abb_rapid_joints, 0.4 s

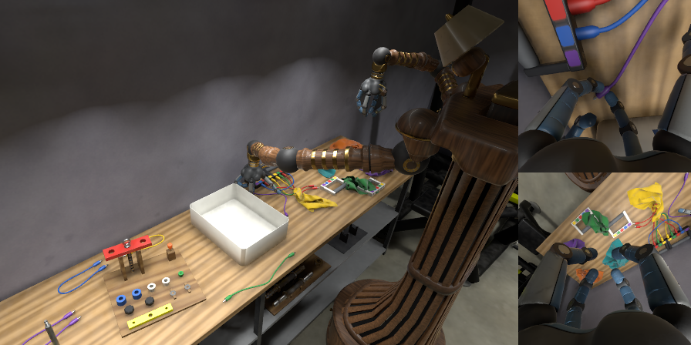R joints 58 103 -68 127 113 -99 65, 507 -213 486, 1 0 -100, 99 14 1, 44, tips 0 -32 178, 31 0 179, 0 31 178, -32 0 179. L joints 31 76 -106 57 86 -69 67, 833 276 21, 0 0 -100, -79 -61 0, 163, tips 0 148 155, 15 0 177, 0 -34 132, -14 0 178. Torso joints 398. Base. Camera -288 1387 1170, 58 -60 -54, -69 -72 5
T_ROB_R: MoveAbsJ [58.0,102.7,-68.2,126.5,112.8,-99.1,64.8], vmax, fine, tool0;
T_ROB_R: g_MoveTo 43.5;
T_ROB_R: Set_thumb [0.0,-31.7,178.5];
T_ROB_R: Set_index [31.5,-0.1,178.6];
T_ROB_R: Set_middle [0.2,31.4,178.5];
T_ROB_R: Set_ring [-31.7,-0.1,178.7];
T_ROB_L: MoveAbsJ [30.9,75.8,-105.6,57.4,85.7,-69.2,67.0], vmax, fine, tool0;
T_ROB_L: g_MoveTo 163.0;
T_ROB_L: Set_thumb [0.0,148.4,154.7];
T_ROB_L: Set_index [15.0,0.2,177.4];
T_ROB_L: Set_middle [0.1,-34.2,132.3];
T_ROB_L: Set_ring [-13.7,0.1,177.6];
Set_torso [398.1];
Set_base [0.0,0.0,0.0];

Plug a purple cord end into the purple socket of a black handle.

T_ROB_R: g_MoveTo 43.6;
T_ROB_R: Set_thumb [0.0,-31.8,178.5];
T_ROB_R: Set_index [31.3,-0.1,178.8];
T_ROB_R: Set_middle [0.2,31.5,178.5];
T_ROB_R: Set_ring [-31.8,0.0,178.7];
T_ROB_L: MoveAbsJ [31.4,76.6,-105.1,58.7,85.6,-70.1,67.6], vmax, fine, tool0;
T_ROB_L: g_MoveTo 163.1;
T_ROB_L: Set_thumb [0.0,148.0,155.0];
T_ROB_L: Set_index [5.4,0.1,172.3];
T_ROB_L: Set_middle [0.1,-34.3,132.3];
T_ROB_L: Set_ring [-4.0,0.3,172.4];
Set_base [0.0,-0.1,0.0];
